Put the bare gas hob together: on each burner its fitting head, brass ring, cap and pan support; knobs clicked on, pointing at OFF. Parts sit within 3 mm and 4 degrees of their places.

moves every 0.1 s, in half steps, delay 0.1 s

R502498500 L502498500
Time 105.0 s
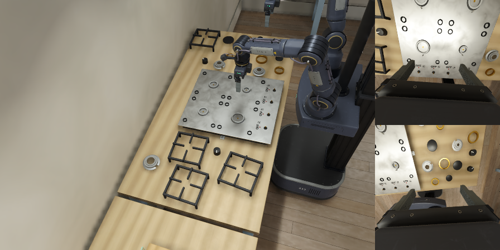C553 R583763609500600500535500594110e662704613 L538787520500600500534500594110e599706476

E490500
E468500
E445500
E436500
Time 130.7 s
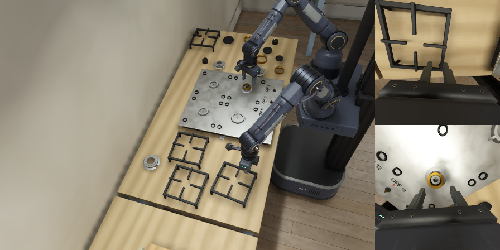C553 R553824555500600500436500577061e605727601 L536824418500600501544500590026e590719452

R569496579500526500500
R569496579500526500500 L503498501
R569496579499526498500
R569498579499526498500
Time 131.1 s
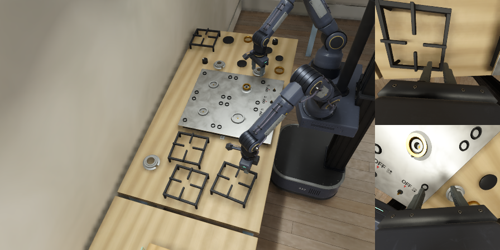C553 R569823574499600500453500588063e619718610 L536824418500600501544499590026e590719452

R570500581502526499500
R569500579502526499500
R569500579500524500500
R570504581500526500500
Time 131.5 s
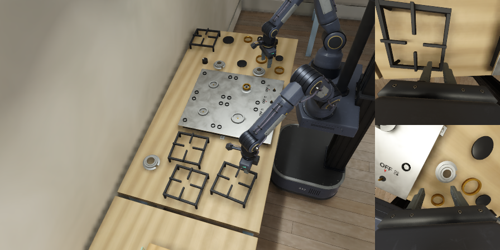C553 R584823591500600500471500596063e634712616 L536824418500600501544499590026e590719452

R570506581500526500500
R569508579499526498500
R567512578499524498500
R562518571502522499500
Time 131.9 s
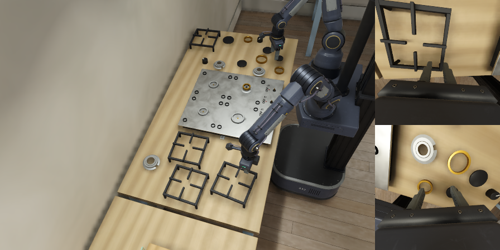C553 R598824608500600499490501599063e649709619 L536824418500600501544500590026e590719452

R554524561502522499500
R540532545500518500500
R525534527500512500500
R513522512500506500500
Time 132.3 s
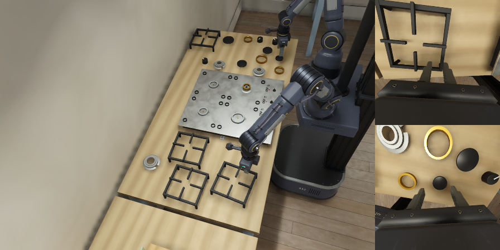C553 R608830620500600499504501600063e655709621 L536824418500600500544500590026e590719452

hold
hold
hold
hold
hold
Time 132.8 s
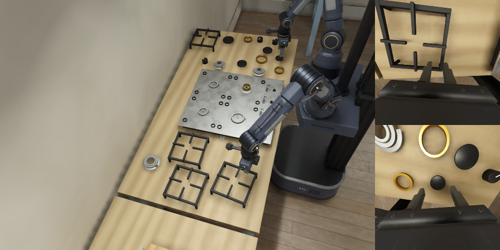C553 R609832621500600499506501600063e654709622 L536824418500600500544500590026e590719452

hold
R500500500
hold
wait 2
R503532501502502499500
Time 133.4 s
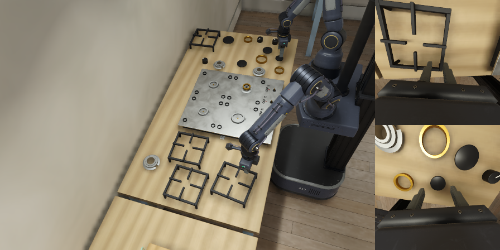C553 R609832621500600499506501600063e654709622 L536824418500600500544500590026e590719452

R503560503e443528529
R503556501
R503534501
R504522499
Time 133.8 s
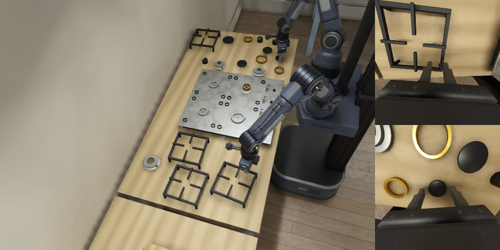C553 R609843621501600500507500600063e645714626 L536824418500600500544500590026e590719452

R503516501
hold
hold
R502500499500500500468
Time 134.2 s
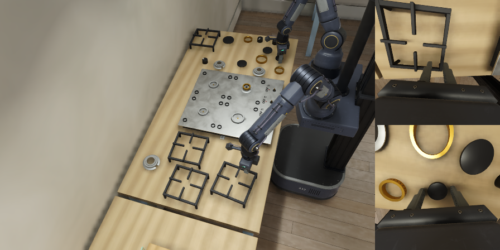C553 R609845621500600500507500600063e641716627 L536824418500600500544500590026e590719452

R502500499
hold
hold
hold
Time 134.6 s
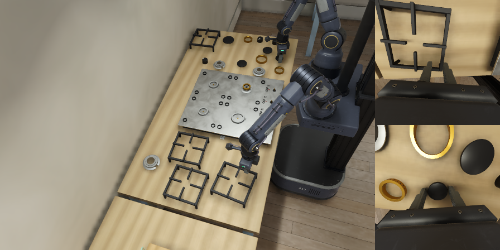C553 R609845621500600500507500600048e641716627 L536824418500600500544500590026e590719452

hold
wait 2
R499470498
R495440491
R482424475
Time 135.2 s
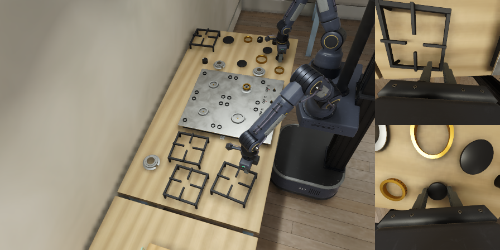C553 R609843621501600500507500600046e643714627 L536824418500600500544500590026e590719452

R466422459
R452432445
R444448433
R437460425
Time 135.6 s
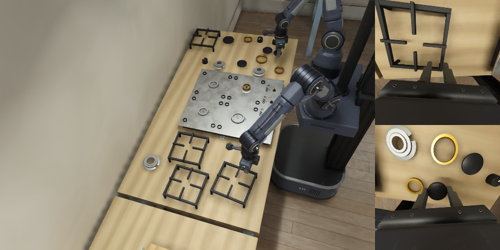C553 R602827613500600500507500600046e651709621 L536824418500600500544500590026e590719452

R435472421
R434482418
R431490417
R433496420
